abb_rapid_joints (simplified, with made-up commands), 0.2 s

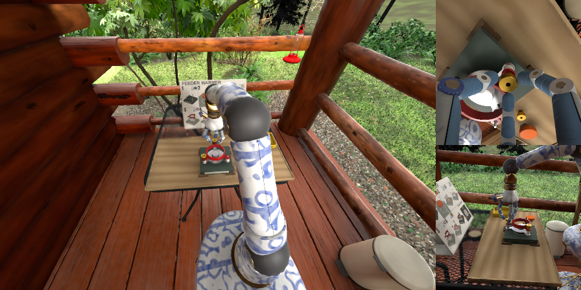R joints -12 28 -9 86 5 66 85, 557 55 846, 0 1 -100, 13 -99 -1, 31, tips 0 -24 146, 20 11 146, -21 12 146. Torso joints 353. Camera 19 137 1378, 67 -12 -73, -18 -98 0
MoveAbsJ [-12.2,28.0,-8.6,86.0,4.7,66.5,85.1], v10, fine, tool0;
g_MoveTo 31.0;
Set_thumb [0.0,-23.7,145.9];
Set_index [20.0,11.4,146.0];
Set_middle [-20.8,11.6,146.4];
Set_torso [353.1];

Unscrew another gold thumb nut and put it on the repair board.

MoveAbsJ [-16.7,28.3,-14.8,86.3,7.9,66.4,112.7], v150, fine, tool0;
g_MoveTo 31.1;
Set_thumb [0.0,-23.1,145.9];
Set_index [19.8,11.4,146.0];
Set_middle [-20.1,11.7,146.3];
